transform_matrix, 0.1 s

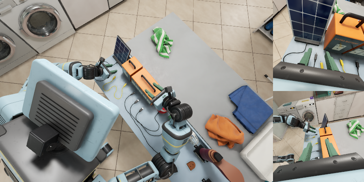R 600 -95 955, 12 85 -51, 99 -11 5, 44. L 594 225 724, 73 -11 -67, -14 -99 1, 44. Base. Camera 371 -185 1685, 22 18 -96, 69 -72 2
right matrix: 0.014 0.993 0.117 0.600 0.515 -0.108 0.850 -0.095 0.857 0.049 -0.513 0.955; gripper: 0.044
left matrix: 0.663 -0.143 0.735 0.594 -0.090 -0.990 -0.111 0.225 0.743 0.007 -0.669 0.724; gripper: 0.044
base: 0.000 0.000 0.000

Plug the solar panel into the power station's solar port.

right matrix: 0.009 0.988 0.152 0.634 0.587 -0.128 0.799 -0.073 0.809 0.082 -0.582 0.922
left matrix: 0.663 -0.143 0.735 0.595 -0.090 -0.990 -0.112 0.225 0.744 0.008 -0.669 0.714
